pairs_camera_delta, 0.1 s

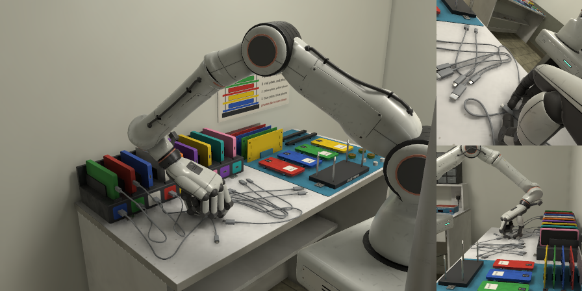R -27 202 1142, 9 91 40, 94 5 -33, 2, tips 25 49 155, 25 85 157, 9 62 101, -13 58 90, -30 55 79. Base. Camera 572, -2 -94 -34

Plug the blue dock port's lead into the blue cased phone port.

position x=-2 y=+1 z=+0 rotation rx=+0.1 ry=+4.7 rz=+1.6 grip=-2 thumb thumb_x=+0 thumb_y=+4 thumb_z=+0 index index_x=+1 index_y=-6 index_z=+0 middle middle_x=-1 middle_y=+0 middle_z=+5 ring ring_x=-1 ring_y=-1 ring_z=+4 little little_x=+1 little_y=+0 little_z=+6
